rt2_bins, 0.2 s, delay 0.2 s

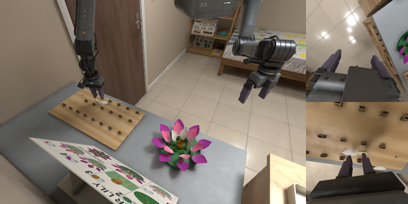R 126 -679 862, 0 0 -100, -41 -91 0, 31. L 500 -4 990, 0 0 -100, 0 -100 0, 94. Base. Camera 865 -543 1421, -72 19 -67, 27 96 -2

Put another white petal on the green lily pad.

0 125 125 130 128 129 58 184 128 128 128 128 128 128 0 128 128 128
